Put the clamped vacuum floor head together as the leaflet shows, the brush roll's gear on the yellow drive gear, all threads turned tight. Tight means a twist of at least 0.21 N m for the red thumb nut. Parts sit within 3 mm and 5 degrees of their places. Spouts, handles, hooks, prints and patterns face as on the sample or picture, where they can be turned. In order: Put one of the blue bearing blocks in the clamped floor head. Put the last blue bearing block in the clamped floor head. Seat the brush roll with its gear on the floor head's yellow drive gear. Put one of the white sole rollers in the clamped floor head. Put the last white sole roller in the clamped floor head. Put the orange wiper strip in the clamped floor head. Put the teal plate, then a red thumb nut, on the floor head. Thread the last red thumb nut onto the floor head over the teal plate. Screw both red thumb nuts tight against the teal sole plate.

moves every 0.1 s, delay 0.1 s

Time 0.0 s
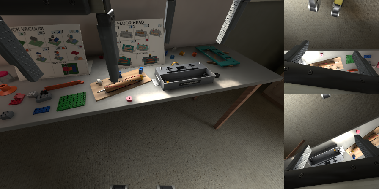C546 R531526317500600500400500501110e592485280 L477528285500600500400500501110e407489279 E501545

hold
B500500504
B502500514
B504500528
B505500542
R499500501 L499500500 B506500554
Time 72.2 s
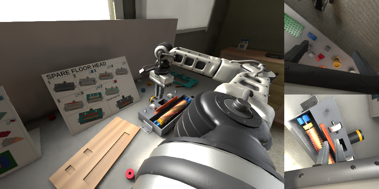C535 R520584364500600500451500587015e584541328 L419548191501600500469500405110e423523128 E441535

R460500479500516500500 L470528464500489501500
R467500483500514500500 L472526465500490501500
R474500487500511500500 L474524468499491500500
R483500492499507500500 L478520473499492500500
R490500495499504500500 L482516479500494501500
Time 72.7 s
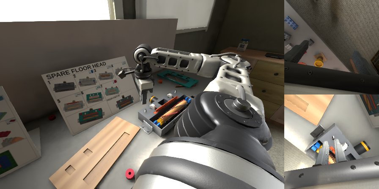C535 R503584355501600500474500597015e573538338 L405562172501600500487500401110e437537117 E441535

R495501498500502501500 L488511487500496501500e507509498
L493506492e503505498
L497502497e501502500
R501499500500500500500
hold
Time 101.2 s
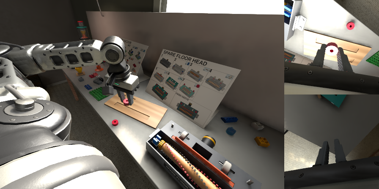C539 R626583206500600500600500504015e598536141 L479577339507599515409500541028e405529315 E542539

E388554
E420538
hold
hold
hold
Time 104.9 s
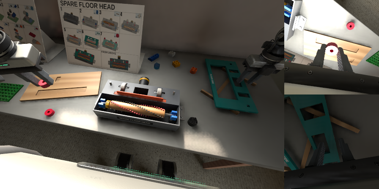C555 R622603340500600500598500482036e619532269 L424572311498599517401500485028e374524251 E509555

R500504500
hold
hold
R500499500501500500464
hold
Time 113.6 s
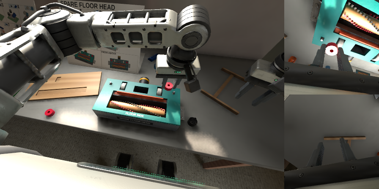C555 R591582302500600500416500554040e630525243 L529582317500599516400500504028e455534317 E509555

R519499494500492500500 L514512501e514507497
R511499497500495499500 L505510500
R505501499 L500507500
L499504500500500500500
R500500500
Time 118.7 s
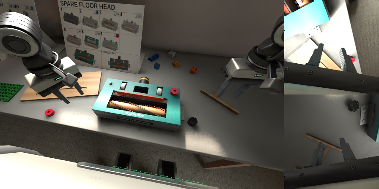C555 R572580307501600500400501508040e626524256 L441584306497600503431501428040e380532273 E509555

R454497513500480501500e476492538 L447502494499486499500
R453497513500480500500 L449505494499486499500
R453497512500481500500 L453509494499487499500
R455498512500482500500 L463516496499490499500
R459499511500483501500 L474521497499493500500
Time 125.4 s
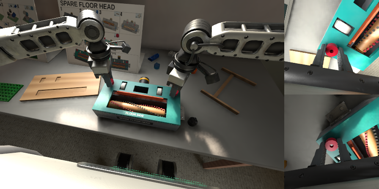C555 R534591317500600500445500417028e600528288 L469591329500600500508500400028e403540301 E509555

hold
R500501500500523500500 L500501500500523500500
R500501500500547500500 L500501500500546500500
R500501500500557500500 L500501500500556500500e499496500
R500501500500557500500 L500501500500557500500
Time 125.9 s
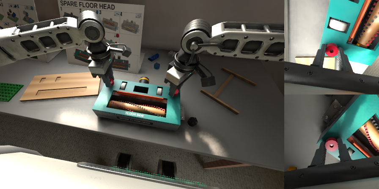C555 R534591317500600500421500438028e600528288 L469591329500600500476500403028e403540301 E509555

R500501500500557500500 L500502500500557500500
R500501500500557500500e501500500 L500502500500557500500
R500501500500558500500 L500502500500557500500
R500501500499557500500 L500502500500557500500
R500501500499557500500 L500502500500557500500e499496500
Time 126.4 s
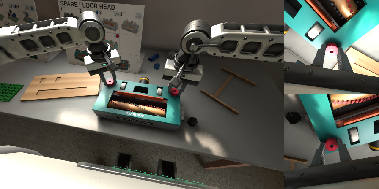C555 R534592317500600500407500537028e600529288 L469592329500600500404500471028e403539302 E509555

R500501500500557500500 L499502500500557500500
R500501500500557500500 L499502500500557500500
R500501500500557500500e501498500 L499502500500557500500
R500501500500558500500 L499502500500557500500
R500501500500558500500 L499502500500557500500e499496500
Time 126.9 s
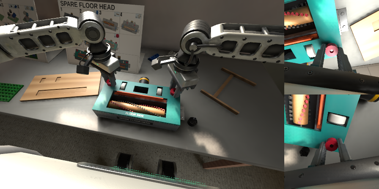C555 R534591317500600500496500600028e599529288 L469592329500600500434500575028e403538302 E509555

R500501500500557500500 L499502500500557500500
R500501500500557500500 L499502500500557500500
R500501500500557500500 L499502500500557500500
R500501500500557500500 L499502500500557500500
R500501500500557500500e501499500 L499502500500557500500e500497500
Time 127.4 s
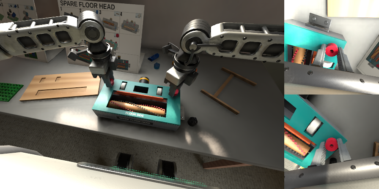C555 R534591317500600500578500562028e599530288 L469591329500600500522500598028e402536302 E509555

R500501500500557500500 L499502500500557500500
R500501500500557500500 L499502500500557500500
R500501500500557500500 L499502501500557500500
R500501500500558500500 L499502501500557500500e500498500
R500501500500558500500 L499502501501557500500
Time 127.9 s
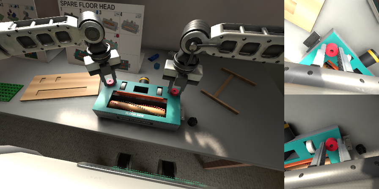C555 R534592317500600500593500464028e600530288 L469592329500600500595500531028e402536302 E509555

R500501500500557500500 L499502501501557500500
R500501500500557500500 L499502501500557500500
R500501500500557500500e501500500 L500502501500557500500e499496500
R500501500500553500500 L500502501500553500500
R500501500500534500500 L500502500500534500500
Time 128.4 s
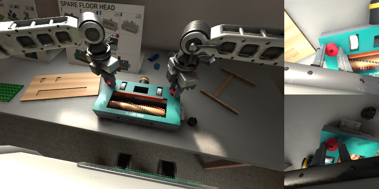C555 R534592317500600500516500401028e600531288 L469592329500600500574500433028e402534302 E509555

R500501500500513500500 L500502500500513500500
hold
L500502500500500500500
L500500500
hold
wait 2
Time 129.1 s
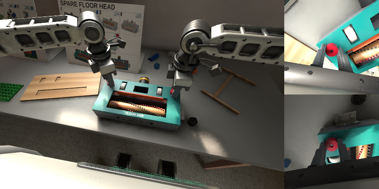C555 R534592317500600500485500401028e600531288 L469592329500600500551500414028e402534302 E509555

R500501500500500500510 L500500500500500500510
R500501500500500500509 L500500500500500500509
hold
hold
R500500501500498500500 L500500500500498500500
R500500500500481500500 L500501500500481500500
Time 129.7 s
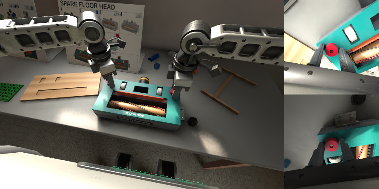C555 R534592317500600500485500401037e600531288 L469592329500600500551500414037e402534302 E509555

R500500500500460500500 L500501500500460500500
R500500500500447500500 L500501501500447500500
R500500500501444500500 L500501500500444500500
R500500500501444500500 L500501500500444500500e500500500
R500500500500444500500 L500500500500444500500
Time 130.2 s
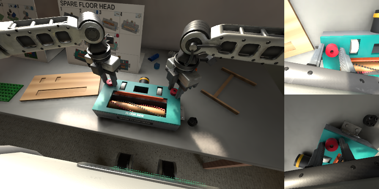C555 R534592317500600500552500414037e600531288 L469592329500600500594500466037e402535302 E509555

R500500500500444500500 L500500500500444500500
R500500500500444500500 L500500500500444500500
R500500500500443500500e500496500 L500500500500443500500e500500500
R500500500500443500500 L500500500500443500500
R500500500500444500500 L500500500500444500500
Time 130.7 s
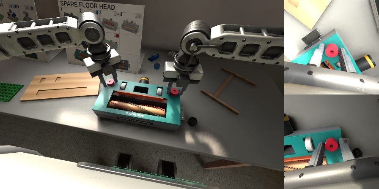C555 R534592317500600500600500500037e600530288 L469592329500600500578500563037e402536302 E509555

R500500500500444500500 L500500500500444500500
R500500500500444500500 L500500500500444500500
R500500500500444500500 L500500500500444500500e500501500
R500500500500444500500 L500501500499444500500
R500500500500443500500 L500500500499443499500
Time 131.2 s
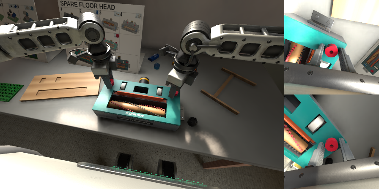C555 R534592317500600500552500585037e600530288 L469592329500600501486499599037e402537301 E509555

R500500500500443500500 L500500500500443500500e500501500
R500500500500444500500e500495501 L500500500500444500500
R500500500500444500500 L500500500500444500500
R500500500500444500500 L500500500500444500500
R500500500500444500500 L500500500500444500500
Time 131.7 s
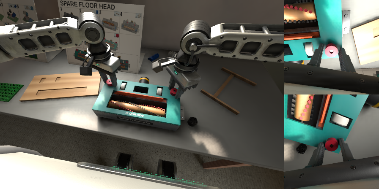C555 R534592317500600500453500588037e600528288 L469592329500600500408500539037e402538301 E509555

R500500500500444500500 L500500500500444500500e500500500
R500500500500443500500 L500500500500443500500
R500500500500443500500 L500500500500443500500
R500500500500444500500 L500500500500444499500
R500500500500444500500 L500500500500444499500
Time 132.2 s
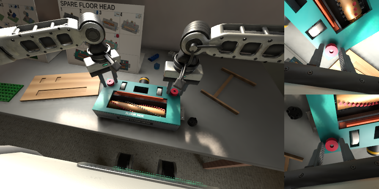C555 R534592317500600500400500505037e600529288 L469592329500600500419500441037e403539301 E509555

R500500500500444500500 L500500500500444500500e500501500
R500500500500445500500 L500500500500445500500
R500500500500462500500 L500500500500462500500
R500500500500484500500 L500500499500484500500
L500500500
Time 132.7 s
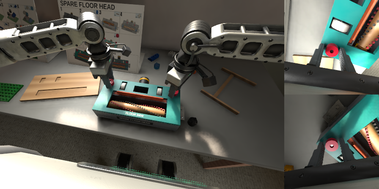C555 R534592317500600500436500423037e600529288 L469592329500600500498500400037e403541301 E509555

R500500500500500500463 L500500500500500500463
hold
hold
hold
R500500500500502500500 L500500500500502500500
R500500500500519500500e499498500 L500500500500519500500
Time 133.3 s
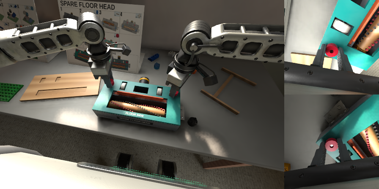C555 R534592317499600500438500422028e600529288 L469592329500600500501500400028e403541301 E509555

R500500500500540500500 L500500500500540500500
R500500500500552500500 L500500500500553500500e500494501
R500500501500556500500 L500500500500556500500
R500500501500557500500 L500500500500556500500
R500500501500556500500e499498500 L500500500500556500500
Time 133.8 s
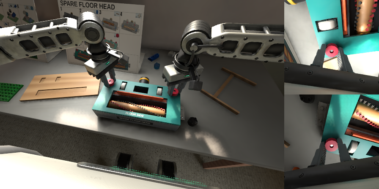C555 R534592317500600500402500479028e600529288 L469592329500600500437500422028e402539301 E509555

R500500501500556500500 L500500499500557500500
R500500501499557500500 L500500499500557500500
R500500500500557500500 L499500499500556500500
R500500500500556500500 L499500499501556500500e500497500
R500500500500556500500 L499500499501557500500
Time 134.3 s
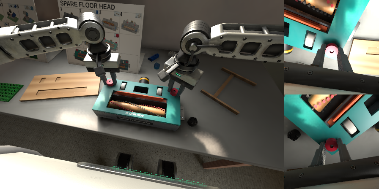C555 R534592317500600500432500573028e600529288 L469592329500600500401501514028e403539301 E509555

R500500500500556500500 L499500499500557500500
R500500500500557500500 L499500499500556500500e499496500
R500500500500557500500e500499500 L499500500500556500500
R500500500500556500500 L499500500501556500500
R500500500500556500500 L499500500501557500500
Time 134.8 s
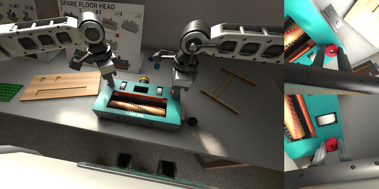C555 R534592317500600500527500596028e599530288 L469592329501600500461500592028e402537302 E509555

R500500500500556500500 L498500500501557500500
R500500500500556500500 L498500500501556500500
R500500500500557500500e501499500 L498500500501556500500e500496500
R500500500500557500500 L499500500501556500500
R500500500500556500500 L499500500501556500500
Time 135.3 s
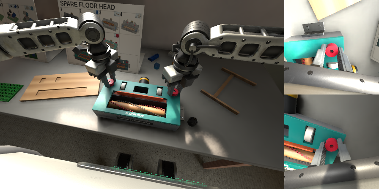C555 R534592317500600500596500527028e599530288 L469592329501600499559500581028e402536302 E509555

R500500500500556500500 L499500501501557500500
R500500500500557500500 L499500501501557500500
R500500500500557500500 L499500501501556500500e497495499
R500500500500556500500e500500500 L499500501501556499500
R500500500500556500500 L499500501501556499500
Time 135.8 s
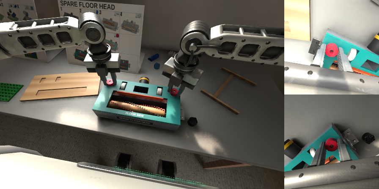C555 R534592317500600500572500431028e600531288 L469592329500600499600500491028e403535302 E509555

R500500500500556500500 L499500501501556499500
R500500500500555500500 L500500501501555499500
R500500500500538500500 L500500501500538499500
R500500500500516500500 L500500500500516499500
hold
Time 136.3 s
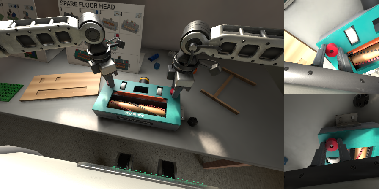C555 R534592317500600500488500401028e600532288 L469592329500600500553500415028e403534302 E509555

hold
R500500500500500500510 L500500500500500500510
R500500500500500500509 L500500500500500500509
hold
hold
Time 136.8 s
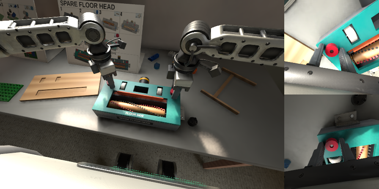C555 R534592317500600500485500401037e600532288 L469592329500600500550500413037e403534302 E509555

R500500500500492500500 L500500500500492499500
R500500500500471500500 L500500500500471499500
R500500500500452500500e500496500 L500500500500452500500e500500500
R500500500500445500500 L500501500500445500500
R500500500500444500500 L500500500500444500500
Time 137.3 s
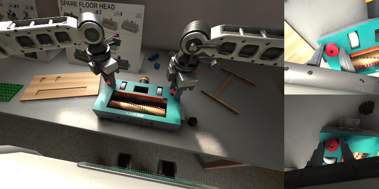C555 R534592317500600500523500403037e600532288 L469592329500600500579500438037e402535302 E509555

R500501500500443500500 L500500500500444500500
R500500500500443500500 L500500500500443500500e502501501
R500500500500444500500 L500500500500443500500
R499500500500444500500 L500500500500444500500
R499500500500444500500e500496500 L500500500500444500500e500501500
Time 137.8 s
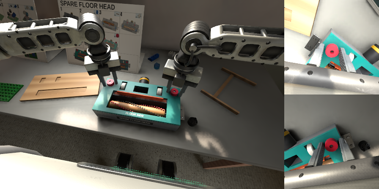C555 R534592317500600500595500469037e600531288 L469592329500600500593500536037e402536302 E509555

R500500500500444500500 L500500500499444500500
R500500500500443501500 L500500500499444500500
R500500500500443500500 L500501500500444500500
R500500500500444500500 L500500500500443500500e500500500
R500500500500444500500 L500500500500443500500
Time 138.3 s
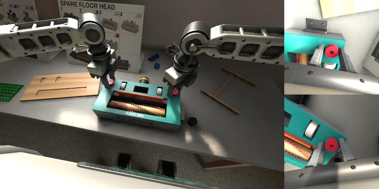C555 R534592317500600500575500566037e600530288 L469593329500600500518500598037e402537301 E509555

R501500501500444500500 L500500500500444500500
R501500501500444500500e501495500 L500500500500444500500
R500500500500444500500 L500500500500444500500
R499500500500443500500 L500500500500444500500e500500500
R499500500500443500500 L500500500500444500500
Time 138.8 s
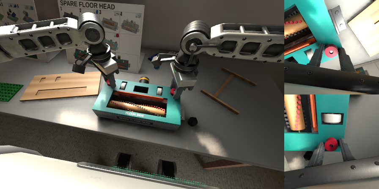C555 R534592317500600500473500596037e599529288 L469592329500600500419500558037e403538301 E509555

R500500500500444500500 L500500500500443500500
R500500499500444500500 L500500500500443499500
R500500500500444500500 L500500500500444499500
R500500500500444500500 L500500500500444500500e500500500
R500500500500444500500 L500500500500444500500
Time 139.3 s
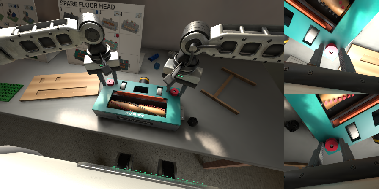C555 R534592317500600500404500526037e600529288 L469592329501600500408501461037e402539301 E509555

R500500500500443500500 L500500500500444500500
R500500500500443500500 L500500500500443500500
R500500500500444500500 L500500500500443500500e500501500
R500500500500453500500 L500500500500452500500
R500500500500473500500 L500500500500474500500
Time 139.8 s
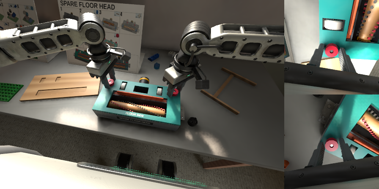C555 R534592317500600500421500439037e600529288 L469592329500600500477500403037e403540301 E509555

L500500500500492500500
hold
R500500500500500500463 L500500500500500500463
hold
hold
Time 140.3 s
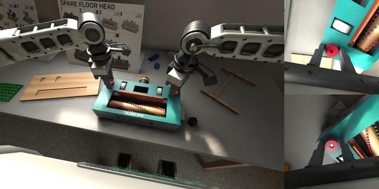C555 R534592317500600500438500422035e600529288 L469592329500600500500500400035e403540301 E509555

L500500500
R500500500500509500500e499495500 L500500500500509500500
R500500500500530500500 L500500500500530500500
R500500500500548500500 L500500500500548500500
R500500500500555500500 L500500500500555500500
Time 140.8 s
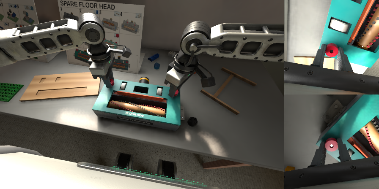C555 R534592317499600500424500435028e600528288 L469592329500600500481500402028e403540301 E509555

R500500500500556500500 L500500500500556500500
R500500500500556500500 L500500500500556500500e500494501
R500500500500556500500 L500500499500556500500
R500500500499557500500 L500500499500556500500
R500500500499557500500 L500500499500556500500
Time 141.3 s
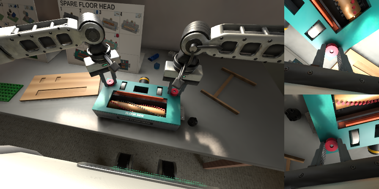C555 R534592317500600500404500530028e600529288 L469592329500600500407500464028e402539301 E509555

R500500500500556500500e500497501 L499500499500557500500
R500500500500556500500 L499500499500557500500
R500500500500557500500 L499500499500556500500
R500500500500557500500 L499500499500556500500e499496500
R500500500500556500500 L499500499501557500500
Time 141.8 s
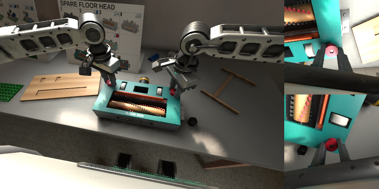C555 R534592317500600500477500597028e599529288 L469593329500600500421500561028e403538301 E509555

R500500500500556500500 L499500499501557500500
R500500500500556500500 L498500500500556500500
R500500500500556500500 L498500500500556500500
R500500500500557500500 L498500500501556500500e500496500
R500500500500557500500 L498500500501556500500
